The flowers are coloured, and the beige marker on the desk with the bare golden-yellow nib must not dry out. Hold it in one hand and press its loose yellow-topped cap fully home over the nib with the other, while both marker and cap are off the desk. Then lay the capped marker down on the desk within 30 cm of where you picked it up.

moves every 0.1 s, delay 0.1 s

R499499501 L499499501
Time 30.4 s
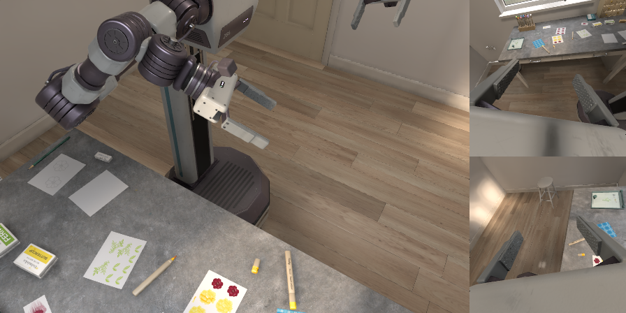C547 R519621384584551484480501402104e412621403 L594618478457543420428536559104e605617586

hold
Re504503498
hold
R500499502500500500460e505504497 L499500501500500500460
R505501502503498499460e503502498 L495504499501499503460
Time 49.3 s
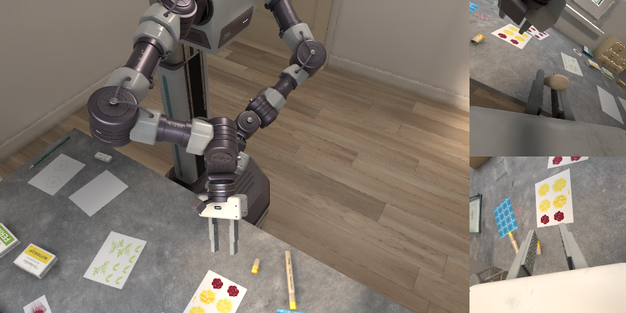C547 R495700353502573432410531531040e441621391 L482696397456526414410481540014e558657500

R513500503498501507500e550481491 L501499501492505485500e499498499
R515498501497501510500e566470494 L501499501489507478500e498502501
R519496499496502514500e585468501 L500499502484509469500e498501499
R524498497494502517500e597477512 L499499502480512461500
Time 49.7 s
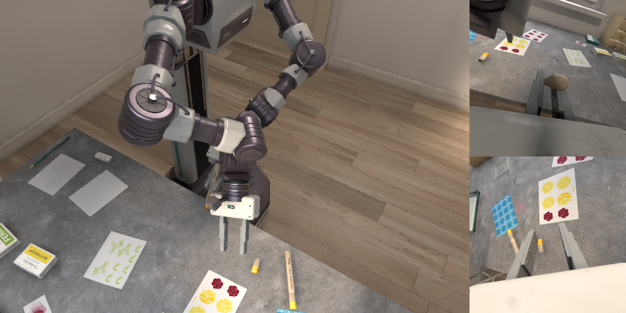C547 R500700354494571430408523531040e461615387 L482696397456527414412508548014e557657500

R527504495493503518500e592496520 L500498502477513456500
R524514495494502516500e574514525 L500498501478513456500e499483488
R514525495497501511500e545525519 L499499501481511463500
R503527496e520524511 L499500501487508473500
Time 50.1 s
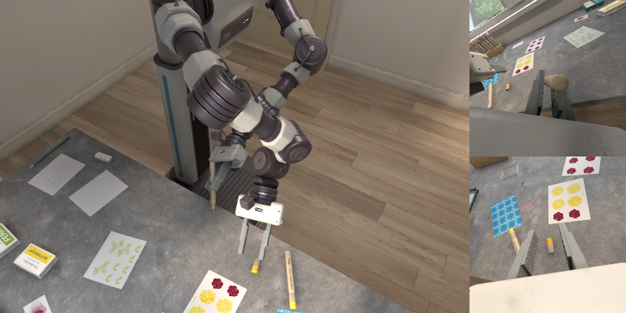C547 R511702351477561424405504532040e495611394 L482696397456526414443566549014e558651496

R498517499e505515504 L498499501493505486500
R499505501
hold
L501499502
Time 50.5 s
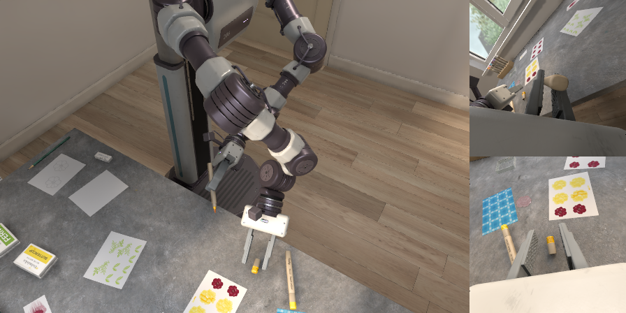C547 R511709349474560424405500533040e500616396 L482696397456526414465583544014e557648494

hold
hold
R499500501
hold
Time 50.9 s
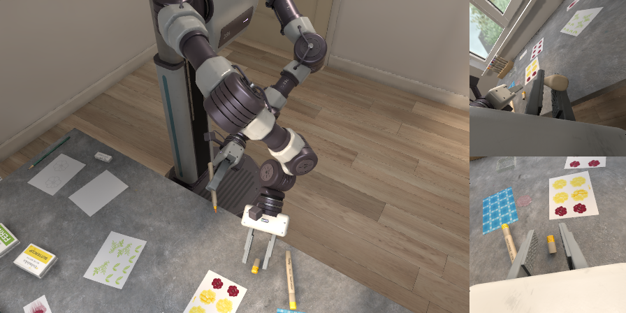C547 R512709349474560424405500532040e500616396 L482696397456526414465583544014e557648494

hold
R499499502
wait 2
R500507502500500500493
R501515502500500500487
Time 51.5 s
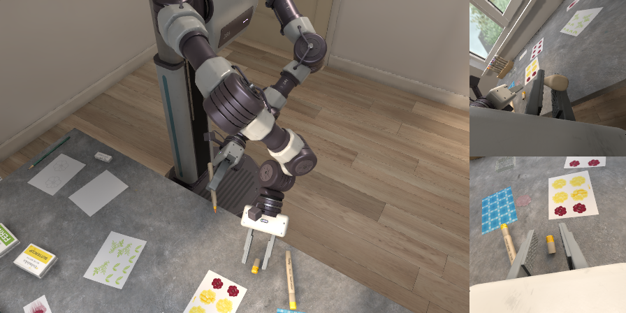C547 R511710349474560424405500532040e500617396 L482696397456526414465583544014e557648494

R501517502
R501512502
R500508502
R499504502
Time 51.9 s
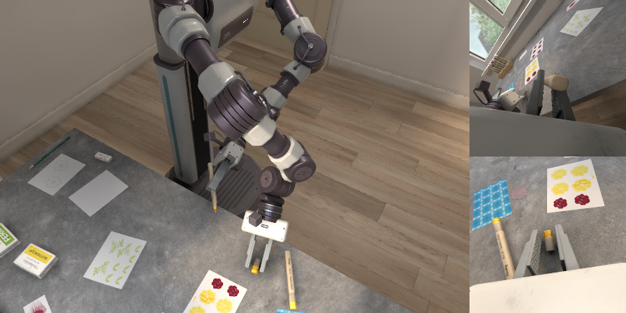C547 R512716350474560424405500533027e502621398 L482696397456526414465583544014e557648494

R499501501
hold
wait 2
R499500501500500500490
R499500501500500500490
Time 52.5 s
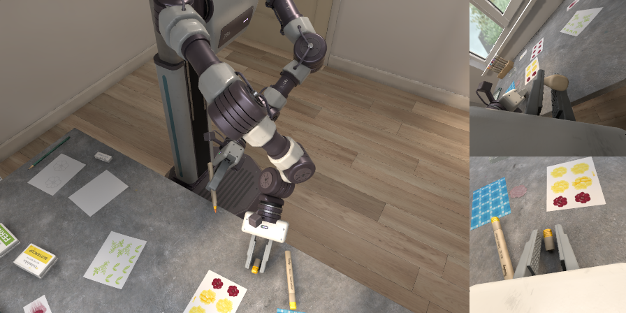C547 R512717350474560424405500532027e502622398 L482696397456526414465583544014e557648494

R499500501500500500474
hold
hold
hold
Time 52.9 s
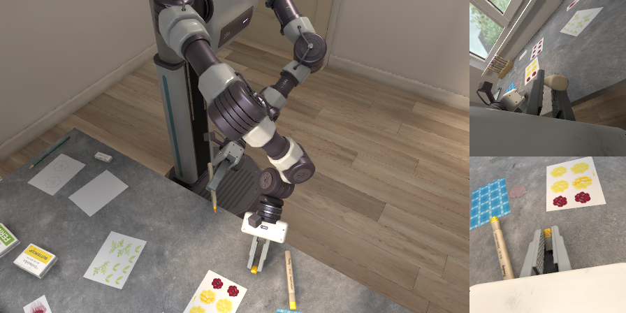C547 R512717350474560424405500532015e502623398 L482696397456526414465583544014e557648494

hold
hold
hold
hold
R500486502500500498500 L501497503499500500500
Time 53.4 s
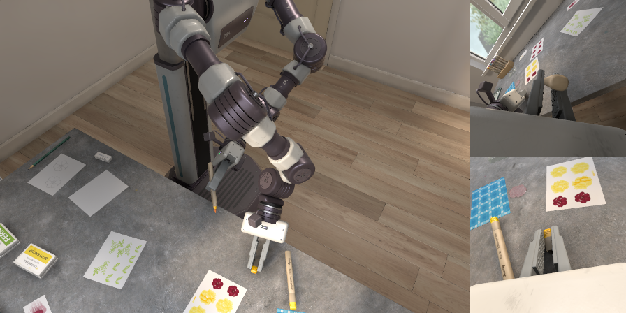C547 R512717349474560424405500532014e502623398 L482696397456526414465583544014e557648494

R499474502501500495500 L502494504498500500500
R494468503502499489500 L504491506498500500500
R488473505503498484500 L505489507498500500500
R484482507503498481500e437482480 L506489507497500501500
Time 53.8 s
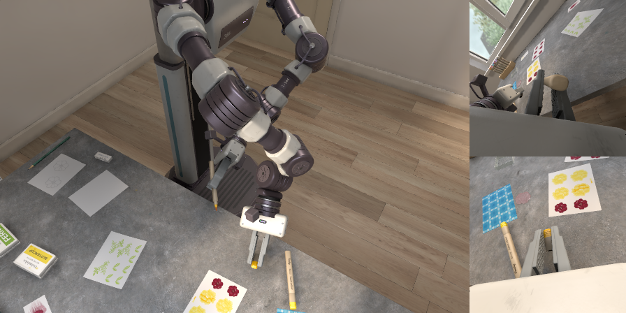C547 R511710350479563425405506532014e495615394 L483695398456525414465583542014e559648495

R483491508503498480500e426496484 L506488507497500501500
R482496508503498480500e416505490 L506489507497500500500
R482496507504498479500e406506499 L506488507497501500500
R482494507504498479500e401507508 L505488507
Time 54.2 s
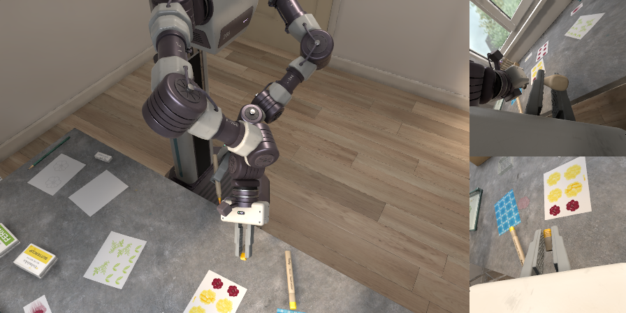C547 R505705353499569428410530530014e467611387 L485690401456522413464585539014e563646496

R482494508503497479500e403507519 L506488507497500501500
R483492508503497479500e412503525 L505486504497500501500
R483491507503497479500 L503487502496501501500
R483491507503497479500 L500489496
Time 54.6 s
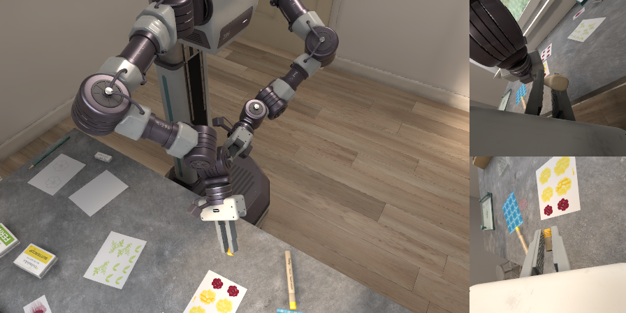C547 R497704355520570432421552531014e431613393 L487686403455518413464586537014e566645498

R483491506503497479500 L497493492498500500500
R482492506503497479500e466492520 L495496489
R482492507502497479500e476490516 L494499490499500500500
R485491511502497479500e485490511 L493500490
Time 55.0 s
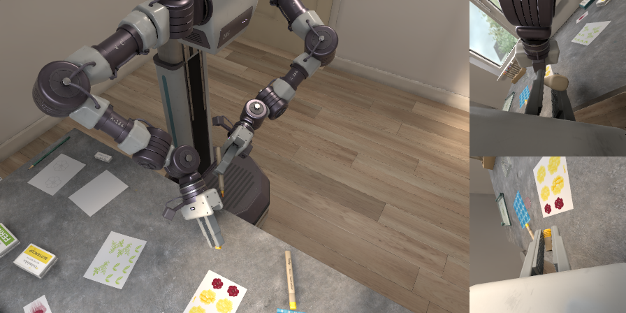C547 R491700358541565436437571532014e411611403 L487683400455516412464587534014e565644497

R490490517502498480500e493494504 L494501490
R501490525502498483500e503498497 L494499491
R511492530502498488500e510503490 L496500493
R514495528501499492500 L497500496
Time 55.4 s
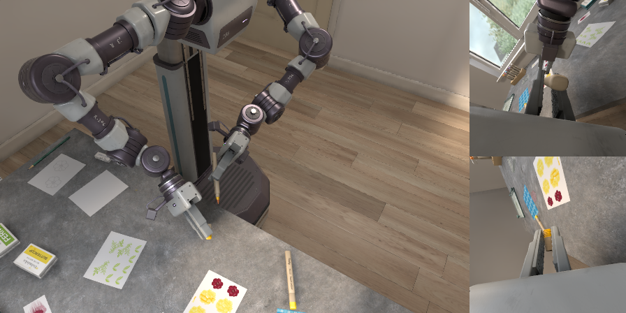C547 R487697364559553439458584533014e407608406 L484683395454515412464587534014e561645494

R512497521 L498500498
R506498512500500498500
L499499500
L499499501
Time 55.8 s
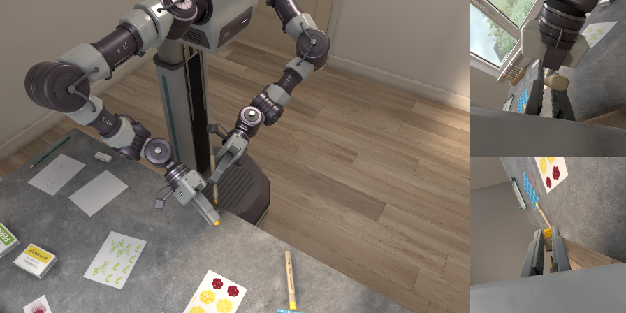C547 R491695372563549440463587533014e411611403 L483684393454515412464587534014e559645494

R500499501
hold
hold
hold
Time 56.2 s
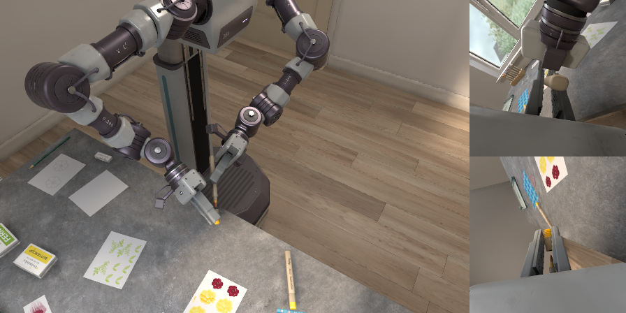C547 R491695372563549441464587533014e411611403 L483684393454515412464587534014e559645493

L500499502499500500500
hold
hold
hold
R501496506500499499500
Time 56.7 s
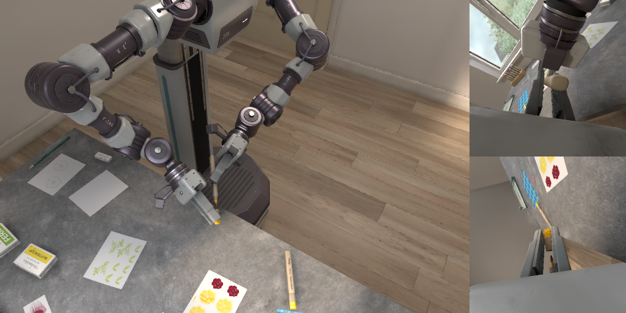C547 R491695372563549440464587533014e410611403 L483684393454514412464587533014e559645494

R501494510
R499493512500499499500
R498494510
R499496508
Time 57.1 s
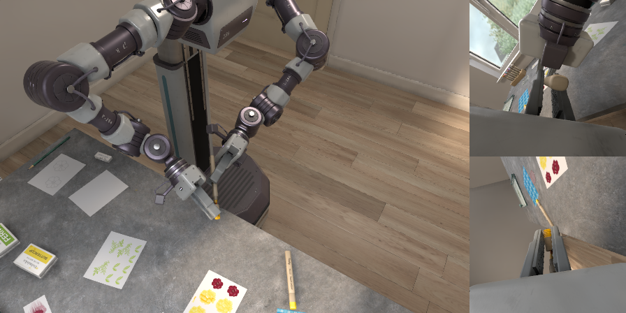C547 R491693375565549441464587533014e410610404 L483684393454514412464587533014e559645494

R500498506
hold
hold
hold
R500499503
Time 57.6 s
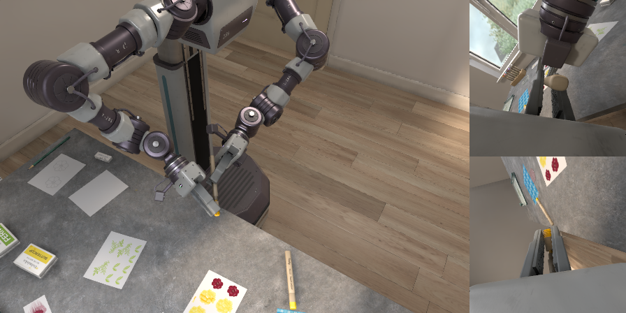C547 R491693376565549441464587533014e410610404 L483684393454515412464587533014e559645494

R499498503499500501500
hold
R499498502
R500498503
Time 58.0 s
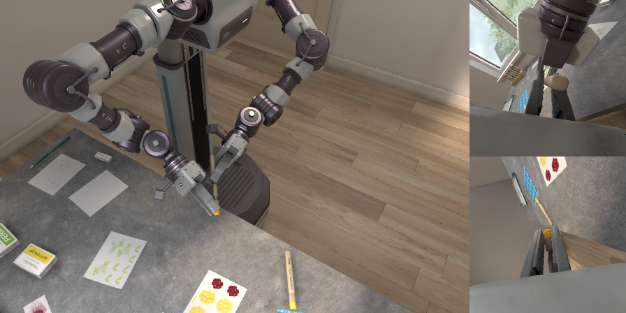C547 R491693377564549441463587533014e410610404 L483684393454514412464587533014e559645494

R500498505
R499498506
R499497507
hold
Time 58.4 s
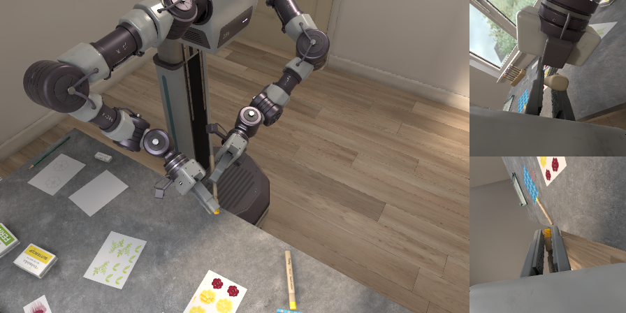C547 R491692378564549441463587532014e410610404 L483683394454515412464587534014e559645494

hold
hold
R501500501
R501501499
R500501499
